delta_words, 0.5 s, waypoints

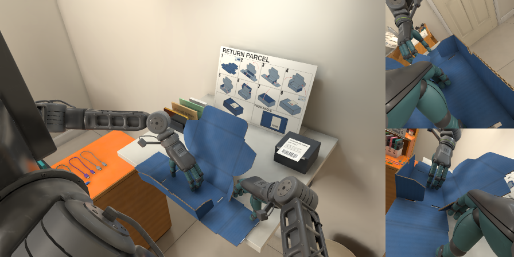R 107 673 528, -18 97 14, -40 -20 89, 68, tips 15 6 125, 21 90 126, 4 89 125, -12 89 122. L -83 689 656, 1 100 0, -72 1 69, 83, tips 17 4 124, 22 -94 125, 5 -95 124, -13 -96 122. Base. Camera 1525, -4 58 81, 100 8 0

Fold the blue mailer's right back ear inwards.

R left 64 up 1 away 5 tipaway 9 ccw 9 tipright 2 close 7t500501500i500496499m500497499r500496500 L left 6 down 19 near 1 tipleft 1 close 3t498497500i500499500m499501501r500500500 B500500500
